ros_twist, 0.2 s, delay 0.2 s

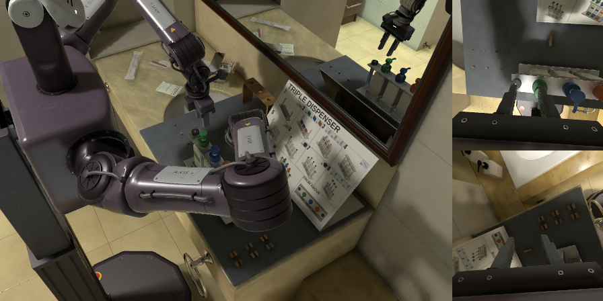R 439 -273 229, 24 -19 -95, -90 32 -29, 46. L 428 102 247, 12 9 -99, -1 -100 -9, 36. Base. Camera 31 -716 1080, 35 58 -73, 87 -50 1

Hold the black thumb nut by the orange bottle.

right_twist: {linear: {x: 0.000, y: 0.000, z: 0.000}, angular: {x: 0.00, y: 0.00, z: 0.00}}
right_gripper: {position: 0.046}
left_twist: {linear: {x: 0.018, y: 0.253, z: -0.023}, angular: {x: 0.15, y: -0.17, z: 0.00}}
left_gripper: {position: 0.036}
cmd_vel: {linear: {x: 0.000, y: 0.000}, angular: {z: 0.00}}
